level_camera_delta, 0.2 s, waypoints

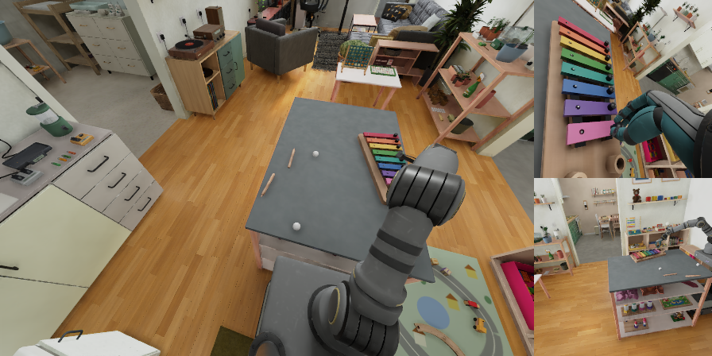R 560 560 428, -1 100 0, 80 0 60, 7, tips 13 28 104, 18 47 105, 4 49 105. Base. Head 15 52. Camera 663, 0 80 60, 100 0 0

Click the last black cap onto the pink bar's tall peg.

R520514504500512499493t500507498i500498499m500496498 B500500500 E499500
